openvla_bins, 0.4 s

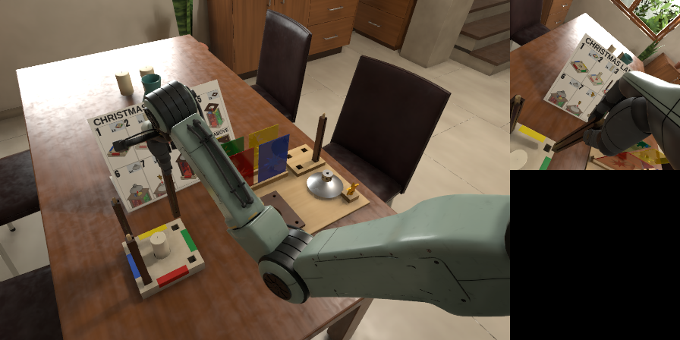R -215 -12 785, 0 71 70, -46 -62 63, 3, tips 20 40 148, 23 71 150, 8 54 76, -13 52 67. Base. Camera 809, 1 -72 -69

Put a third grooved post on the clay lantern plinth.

122 152 145 128 128 128 0 128 128 128 128 128 128 128 128 128 128 128 128 128 128 128
